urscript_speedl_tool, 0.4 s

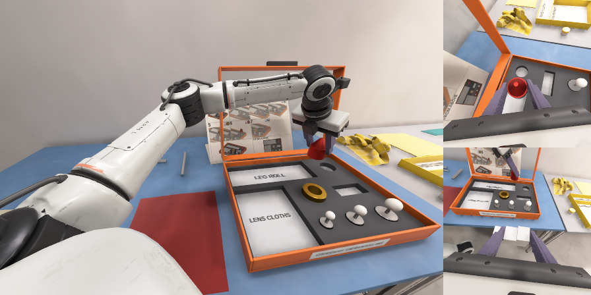R 411 214 10, -3 68 73, 100 0 5, 67. L 336 252 443, 49 81 32, 54 0 -84, 53. Base. Head 45 30. Camera 397, 0 50 87, 100 0 0

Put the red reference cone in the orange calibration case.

speedl(in_tool([0.000, 0.000, 0.000, 0.00, 0.00, 0.00]), a=5) # right
rq_move(142) # right
speedl(in_tool([0.062, 0.042, 0.172, 0.00, 0.00, 0.00]), a=5) # left
rq_move(169) # left
set_base([0.000, 0.000, 0.000])
set_head([0.00, 0.00])
